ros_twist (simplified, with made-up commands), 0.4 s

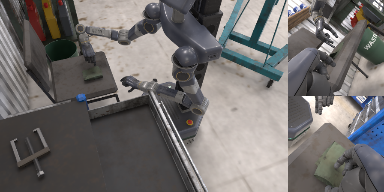R 470 -350 539, -1 4 -100, -9 99 4, 26, tips 15 19 124, 15 75 125, 6 43 74, -10 40 66, -22 39 59. L 305 -112 478, 51 -36 -78, -37 73 -58, 50, tips 15 -2 125, 15 -91 126, 6 -43 74, -10 -41 66, -21 -39 60. Camera 544 932 1664, -21 -60 -77, -94 33 0

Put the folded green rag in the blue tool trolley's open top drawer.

right_twist: {linear: {x: -0.038, y: 0.015, z: -0.013}, angular: {x: 0.04, y: 0.00, z: 0.64}}
right_gripper: {position: 0.026}
right_thumb: {thumb_x: 0.000, thumb_y: 0.000, thumb_z: 0.000}
right_index: {index_x: 0.000, index_y: 0.000, index_z: 0.000}
right_middle: {middle_x: 0.000, middle_y: 0.000, middle_z: 0.000}
right_ring: {ring_x: 0.000, ring_y: 0.000, ring_z: 0.000}
right_little: {little_x: 0.000, little_y: 0.000, little_z: 0.000}
left_twist: {linear: {x: 0.000, y: 0.000, z: 0.000}, angular: {x: 0.00, y: 0.00, z: 0.00}}
left_gripper: {position: 0.050}
left_thumb: {thumb_x: 0.000, thumb_y: 0.000, thumb_z: 0.000}
left_index: {index_x: 0.000, index_y: 0.000, index_z: 0.000}
left_middle: {middle_x: 0.000, middle_y: 0.000, middle_z: 0.000}
left_ring: {ring_x: 0.000, ring_y: 0.000, ring_z: 0.000}
left_little: {little_x: 0.000, little_y: 0.000, little_z: 0.000}
